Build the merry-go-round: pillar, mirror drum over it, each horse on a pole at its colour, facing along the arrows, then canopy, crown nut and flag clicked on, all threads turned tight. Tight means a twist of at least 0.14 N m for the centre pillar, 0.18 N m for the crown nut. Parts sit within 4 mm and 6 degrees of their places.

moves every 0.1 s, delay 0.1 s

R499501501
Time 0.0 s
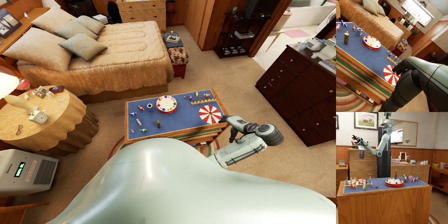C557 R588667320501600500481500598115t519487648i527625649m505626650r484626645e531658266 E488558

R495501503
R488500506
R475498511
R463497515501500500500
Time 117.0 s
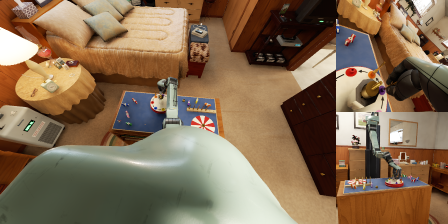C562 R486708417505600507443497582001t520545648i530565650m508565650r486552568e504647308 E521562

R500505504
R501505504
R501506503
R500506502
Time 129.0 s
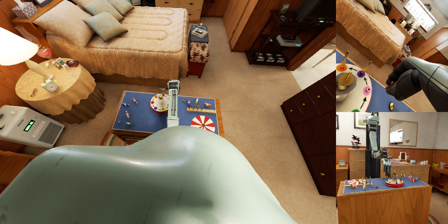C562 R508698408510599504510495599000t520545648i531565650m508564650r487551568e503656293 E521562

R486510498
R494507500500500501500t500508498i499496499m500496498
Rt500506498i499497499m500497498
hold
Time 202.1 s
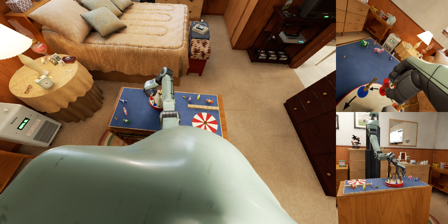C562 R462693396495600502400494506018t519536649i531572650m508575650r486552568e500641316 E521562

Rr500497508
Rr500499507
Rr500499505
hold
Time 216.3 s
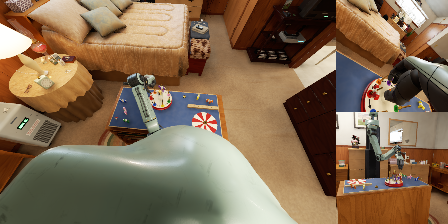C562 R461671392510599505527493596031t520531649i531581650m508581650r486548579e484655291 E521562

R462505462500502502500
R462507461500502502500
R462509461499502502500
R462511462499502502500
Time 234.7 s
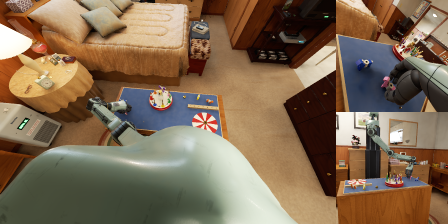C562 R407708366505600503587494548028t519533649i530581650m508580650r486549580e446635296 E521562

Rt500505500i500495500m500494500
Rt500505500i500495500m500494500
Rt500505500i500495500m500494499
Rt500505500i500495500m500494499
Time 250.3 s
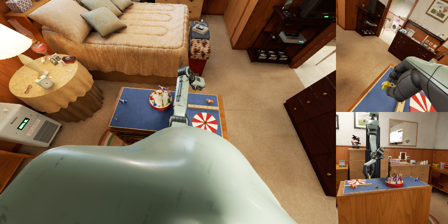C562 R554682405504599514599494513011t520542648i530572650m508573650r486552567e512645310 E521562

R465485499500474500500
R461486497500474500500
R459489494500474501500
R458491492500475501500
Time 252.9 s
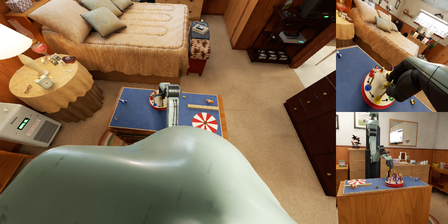C562 R487673377486599504487494599011t520542648i530571650m508573650r486552567e503663273 E521562

R500514501
R500512501501500500500
R500509501
R500506501
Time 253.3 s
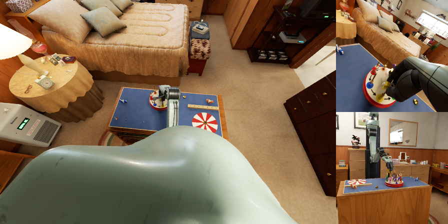C562 R486679377486599505485493599011t519541648i530571649m508572649r486552567e503664271 E521562

R500506501
hold
hold
hold
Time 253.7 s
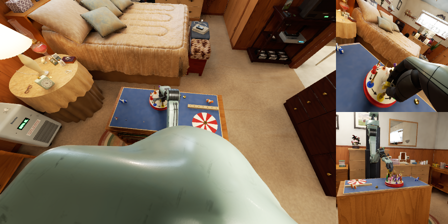C562 R486680377486599505485493599011t519541648i530571649m508572649r486552567e503664270 E521562

hold
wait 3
R501510501
R501520501
R500527500
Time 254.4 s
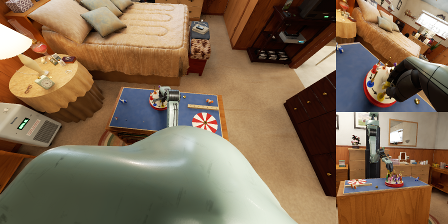C562 R486683377486599505485493599011t519541648i530571649m508572649r486552567e503664269 E521562

R500528501
R500522501
R501514501t501507498i500498499m500496498
R501507501t500502500i500499500m500499500
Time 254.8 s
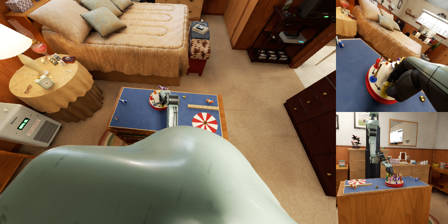C562 R486692376486599505485493599011t519541648i530571649m508572649r486552567e503665265 E521562

Rt500499500i500501500m500501500
R500502501
Rt500499500i500501500m500501500
Ri500501500m500501500
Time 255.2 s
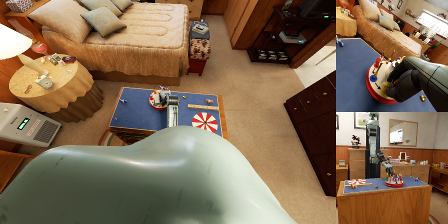C562 R486693376486599505485493599014t519540649i530572650m508574650r486552567e503665265 E521562

Rt500497500i500503500m500503500
Rt500494500i500505500m500505500r500498504
Ri500505500r500498506
Rr500499506
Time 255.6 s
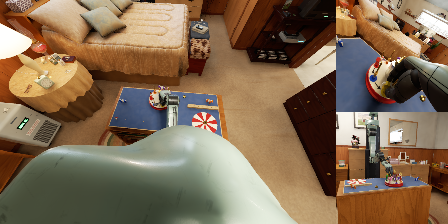C562 R486693376486599505485493599022t519535649i530576650m508578650r487551569e503665265 E521562

Rt501499500r500499507
Rr500499506
Rr500498505
hold
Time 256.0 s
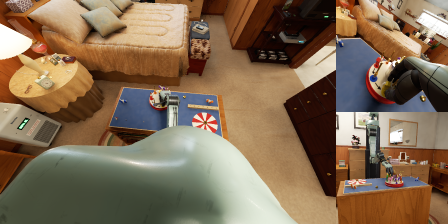C562 R486693376486599505485493599026t520534649i530578650m508579650r487549578e503665265 E521562

Ri500501500
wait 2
R500494502
R500486503
R500478503
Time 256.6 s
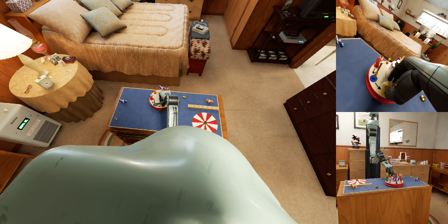C562 R486692376486599505485493599026t520534649i530579650m508579650r487548579e503665265 E521562

R500474502t500498500i500502500m500502500
R497477502t500497500
R492485502499500499500m500502500
R479490505499500498500t500499500
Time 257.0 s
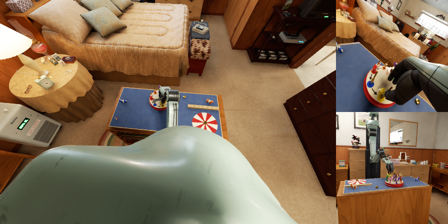C562 R486681377486599505486493599029t519532649i530581650m508580650r487548579e503664269 E521562

R466493508499501496500
R455496509498501495500
R448498510498501495500
R445500511498501494500
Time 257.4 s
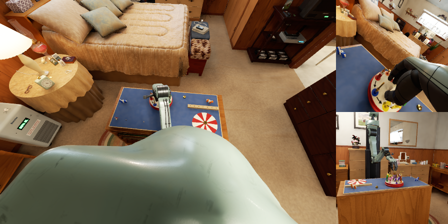C562 R472677379492600504486495599031t519531649i530581650m508581650r487548579e498662275 E521562

R445502511499501494500
R445503510499501494500
R445505510498501495500
R445506511498501495500
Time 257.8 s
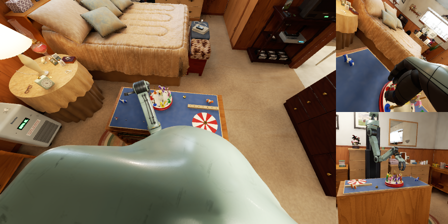C562 R448677383501600501488499599031t519531649i530581650m508581650r487548579e487658285 E521562

R446508511499501495500
R446509511499501495500
R447511510499501495500
R451514509499501495500
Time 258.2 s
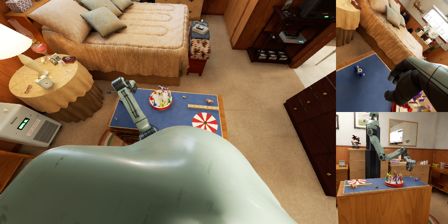C562 R425680388510600498490503599031t519531649i530581650m508581650r487548579e473650295 E521562

R455516509499501495500
R461519509499500496500
R467522508499500498500
R475523506500500499500
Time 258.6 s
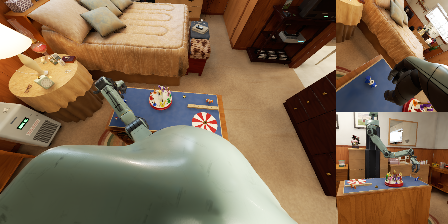C562 R405686391518598495492506599031t519531649i530581650m508581650r487548579e458639302 E521562

R485521505500500499500
R494516503
R499509502
R500504502
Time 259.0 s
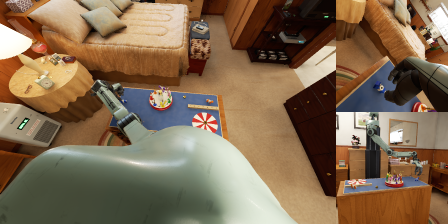C562 R398694392520598494493508599031t519531649i530581650m508581650r487548579e452632306 E521562

hold
hold
hold
hold
hold
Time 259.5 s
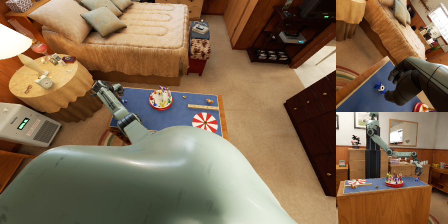C562 R397695392520598494492507599031t519531649i530581650m508581650r487548579e452633305 E521562

R500507502
R500514503500501500500
R500521503
R499525503500501500500
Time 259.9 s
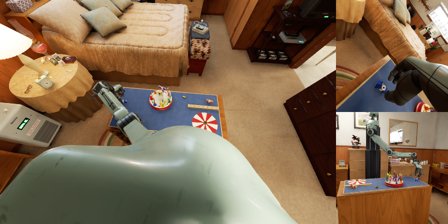C562 R397698393520598494493507600031t519531649i530581650m508581650r487548579e451632306 E521562

R499524503
R499520502
R499515502
R499511502
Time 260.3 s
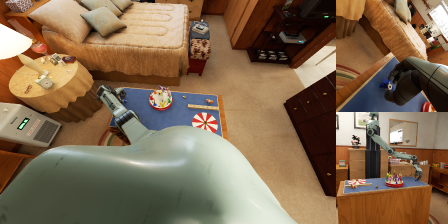C562 R398707393520598494494507600031t519531649i530581650m508581650r487548579e450629307 E521562

hold
hold
Rt500502500m500498500
Rt500506500i500496500m500495500
hold
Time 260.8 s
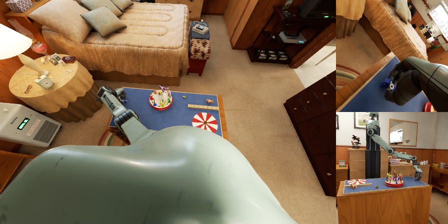C562 R397708393520598494494507600030t519531649i530581650m508581650r487548579e449629308 E521562

Rt500505500m500495500
Rt500504500i500496500m500495500
Rt500504500m500495500
Rt500504500i500496500m500495500
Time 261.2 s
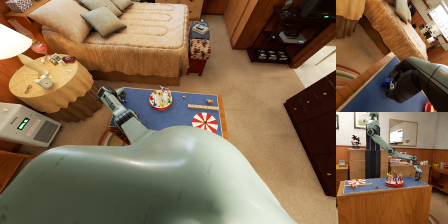C562 R397708393520598494494507600018t520538649i530576650m508574650r487548579e449629308 E521562

Rt500505500i500496500m500495500
Rt500499500m500500499
Rt500503499i500500499m500498499
Rt500508497i500499499m500497498r500501499
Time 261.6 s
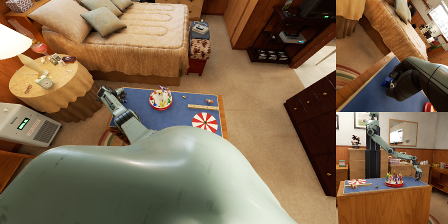C562 R397708393520598494494507600013t520539649i531573650m508571650r487548579e449629308 E521562

Rt501512496i500498499m500495498r500500496
Ri499496499m500495498
Ri499495499r500500496
Rt500509498m499494498r500500497
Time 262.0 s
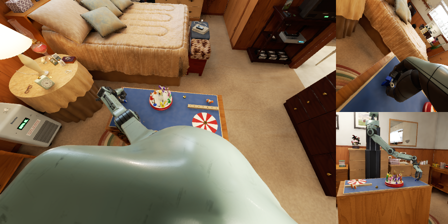C562 R397708393520598494494507600011t520542648i531574650m508571650r487548576e449629308 E521562

Rr500500497
Rr500501497
hold
Rm500495498r500501497
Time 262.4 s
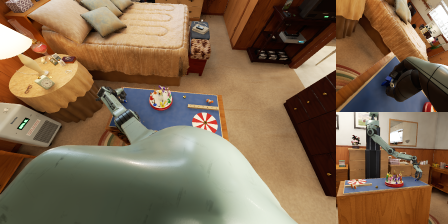C562 R397708393520598494494507600011t520541649i530573650m508570650r487549572e449629308 E521562

R499503503
R499504503r500501497
hold
hold
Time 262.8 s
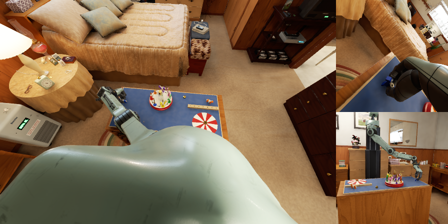C562 R397708393520598494494507600011t520541649i530573650m508570650r486550569e449628308 E521562

R499501503r500501499
R499496503e500500492
R499487503e500492492
R499479502e501489491
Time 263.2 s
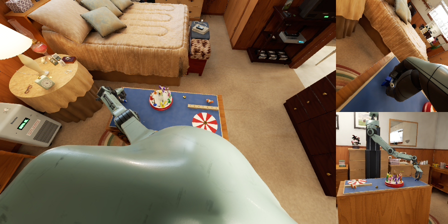C562 R397708393520598494494507600011t520541649i530573650m508571650r486551567e449628308 E521562

R499478501e502489490
R499482502e501488491
R499485502500500500500e500488492
R499484503e500488492
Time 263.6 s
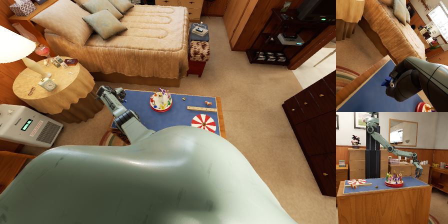C562 R397707393519598494494507600011t520541649i530573650m508571650r486551567e450629308 E521562

R500484502e500488492
R500482502e500487492
R499485502e499485492
R499492503e498487493
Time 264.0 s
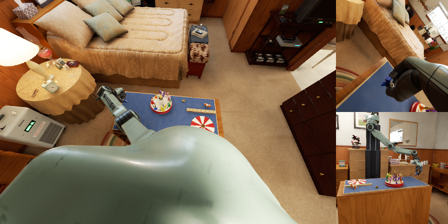C562 R397707393519598494494507600011t520541649i530573650m508571650r486551567e450629308 E521562

hold
R499502503
hold
hold
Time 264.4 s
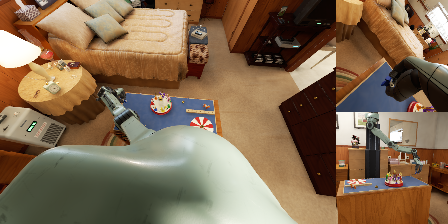C562 R398709393520598494494507600011t520541649i530573650m508571650r486551567e449628309 E521562

hold
R501496503500497500500
R504489504500493500500
R509487506500488500500
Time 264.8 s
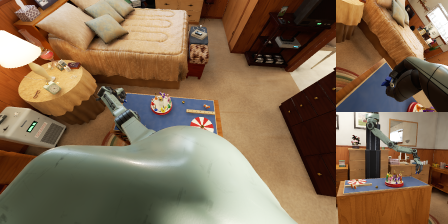C562 R398708394520598495492507599011t520541649i530573650m508571650r486551567e450629308 E521562

R514487508500482500500
R518488509500477500500
R521489509500474500500
R523492508500474501500
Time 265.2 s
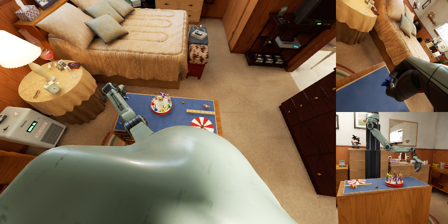C562 R403701396520598500467506594011t520541649i530573650m508571650r486551567e460639305 E521562

R525493507500474501500
R527494505500473500500
R529495504500473500500
R531496502500474500500
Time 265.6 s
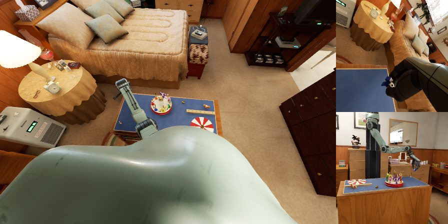C562 R414697399518598509432505573011t520541649i530573650m508571650r486551567e472645303 E521562

R534496500500474500500
R539497497499473500500
R544496495499473501500
R547497491499474501500
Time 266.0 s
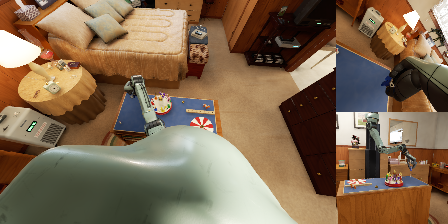C562 R429694398513598517409505541011t520541649i530573650m508571650r486551567e482648304 E521562

R549499488499474500500
R546500486499473499500
R541501486498473499500
R535502486498473500500
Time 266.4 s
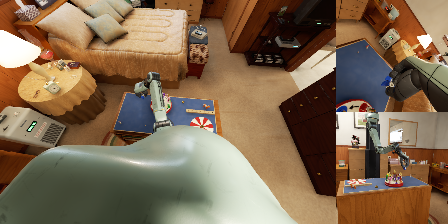C562 R449692392504598521400504501011t520541649i530573650m508571650r486551567e493649305 E521562

R531503487498473500500
R527504488498474499500
R523505489498474499500
R520506491498476499500
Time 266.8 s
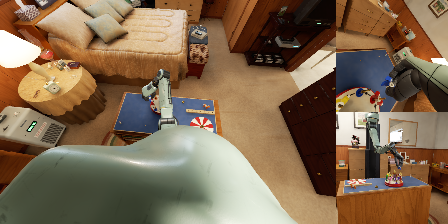C562 R462692385495598521408503462011t520541649i530573650m508571650r486551567e499647308 E521562

R516507493498479499500
R511507496499485499500
R507507498499491499500
R503506500499496499500
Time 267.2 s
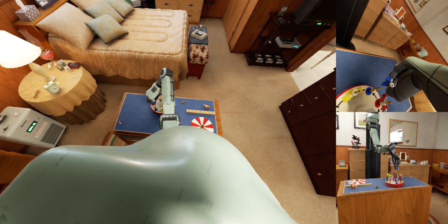C562 R469694381489598518424503435011t520541649i530573650m508571650r486551567e500644313 E521562

hold
R500502502
hold
hold
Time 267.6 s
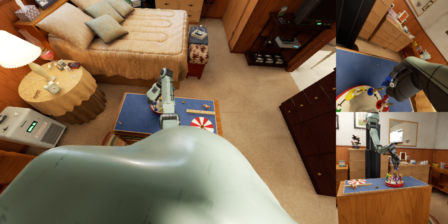C562 R469694381489598517426503432011t520541649i530573650m508571650r486551567e500643313 E521562

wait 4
R501502503
hold
hold
hold
R501509503499501499500
R501516504
R500517504500501500500
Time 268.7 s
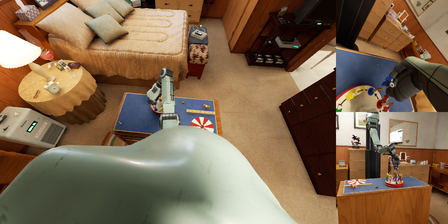C562 R470696381490598516426503433011t520541649i530573650m508571650r486551567e500643314 E521562

R500515503
R501512502t500509497i499494498m500496498
R501509502
R500507503
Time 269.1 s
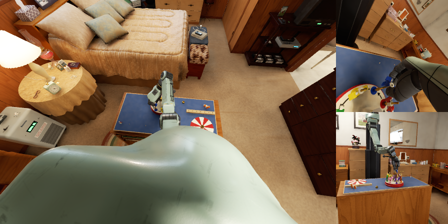C562 R470701381490598516425503434011t520541649i530573650m508571650r486551567e500643314 E521562

R500507503
hold
hold
hold
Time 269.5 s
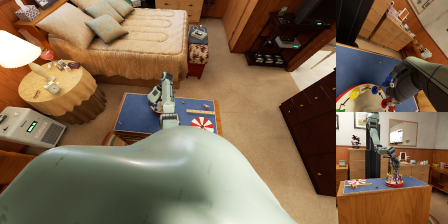C562 R470703381490598516425503434011t520541648i530573650m508571650r486551567e500643314 E521562

R500504502500497500500
R500505503500495500500
R500505504500493500500
R500506503499491500500
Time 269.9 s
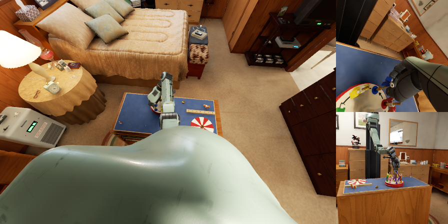C562 R470704381489598516428504431011t520541648i530573650m508571650r486551567e500642315 E521562

R501506503499491500500
R501506503500491500500
R500506503500491500500
R500505504500491500500
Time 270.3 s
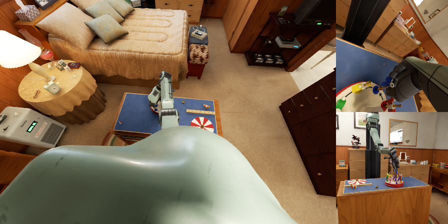C562 R470705381487598514438503422011t520541648i530573650m508571650r486551567e499639319 E521562

R500506504500491500500
R500507504500492500500
R500509504500494500500
R500513504500496500500
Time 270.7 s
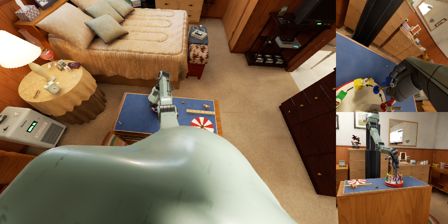C562 R470707381485598512449503414011t520541648i530573650m508571650r486551567e497635322 E521562

R500519505
R500524505
R500521506
R500514506t501507499i500496499
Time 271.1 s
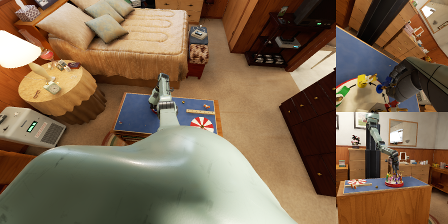C562 R470713381485598512452503412011t520541648i530573650m508571650r486551567e497631326 E521562

R500509506t500502500i500499500m500499500
Rt500500499i500501500m500501500
Rt500500499
R500505505t500500499i500501500m500501500
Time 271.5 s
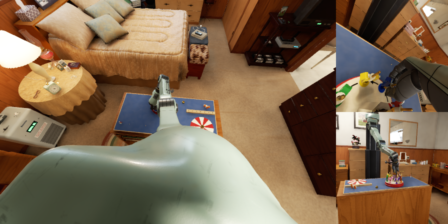C562 R470716382485598512452503412013t520540649i530574650m508571650r486551567e496629328 E521562

Rt500499500i500501500m500501500
Rt500497500i500503500m500503500
Rt500494500i500506500m500507500r500499504
Ri500505500m500506500r500499506
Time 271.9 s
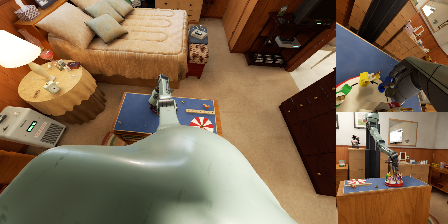C562 R470716381485598512452503412017t519538648i530575650m508573650r486551567e497630327 E521562

Ri500502500r500499507
Ri500499500r500499507
Rr500499506
Rr500499504
